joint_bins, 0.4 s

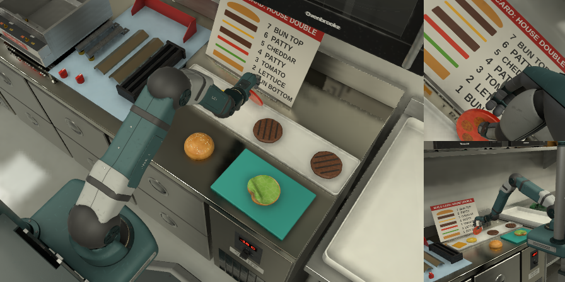R joints -3 56 94 -35 0, 767 49 80, 47 2 -88, 88 4 47, 20, tips 15 30 124, 21 65 125, 5 65 125. Torso joints 735. Base. Camera -46 -446 1207, 42 35 -84, 61 -79 -3

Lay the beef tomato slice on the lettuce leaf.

128 126 115 171 127 18 128 131 128 128 125 128 128 125 128 128 128 128 128
